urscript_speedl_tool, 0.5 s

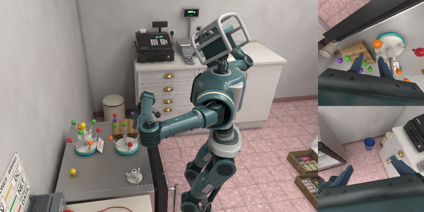R 253 594 1741, -63 75 22, 1 -27 96, 110. L -113 815 1125, -29 93 22, -49 5 -87, 43. Base. Camera 943, 0 53 85, 100 -1 0

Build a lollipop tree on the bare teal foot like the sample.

speedl(in_tool([0.000, 0.000, 0.000, 0.00, 0.00, 0.00]), a=5) # right
rq_move(0) # right
speedl(in_tool([-0.095, -0.035, 0.021, 0.03, -0.03, -0.72]), a=5) # left
rq_move(156) # left
set_base([0.000, 0.000, 0.000])
